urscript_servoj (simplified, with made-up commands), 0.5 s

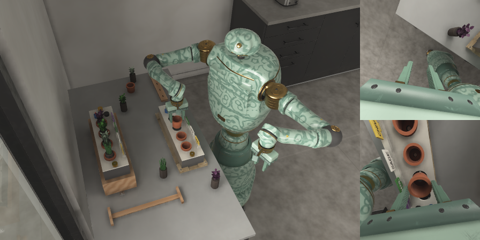R joints 87 36 -83 121 -135 117 -24, 381 -116 154, 0 0 -100, 94 -35 0, 57. L joints 82 90 -61 126 144 -128 -100, 330 409 242, -1 0 -100, -5 -100 0, 38. Torso joints 351. Base. Camera 1163 839 1438, -44 -53 -72, -77 64 0
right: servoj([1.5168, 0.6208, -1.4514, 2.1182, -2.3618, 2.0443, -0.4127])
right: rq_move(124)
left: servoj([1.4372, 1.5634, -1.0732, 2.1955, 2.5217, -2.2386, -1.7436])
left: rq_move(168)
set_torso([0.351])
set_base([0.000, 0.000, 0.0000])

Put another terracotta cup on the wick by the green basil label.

right: servoj([1.4259, 0.6274, -1.5071, 2.1004, -2.4328, 1.9576, -0.3871])
right: rq_move(147)
left: servoj([1.4374, 1.5632, -1.0729, 2.1962, 2.5225, -2.2392, -1.7422])
set_base([0.000, 0.000, 0.0001])
